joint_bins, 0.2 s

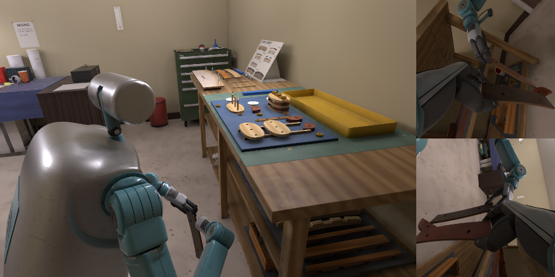R joints 21 29 -24 122 62 -55 -86, 482 -70 529, 53 30 -79, -22 95 22, 39, tips 15 21 124, 21 79 125, 4 70 125. L joints 6 12 -15 130 36 -55 -61, 473 78 525, 47 -13 -87, -31 90 -30, 38, tips 16 -19 125, 22 -77 125, 4 -65 123. Torso joints 15. Base. Camera 80 -699 1266, 50 76 -41, 82 -56 -5

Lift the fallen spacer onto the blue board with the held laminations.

129 130 127 128 129 129 130 64 128 128 128 128 128 128 128 128 128 129 130 127 128 128 128 131 59 128 128 128 128 128 128 128 128 128 130 128 128 128
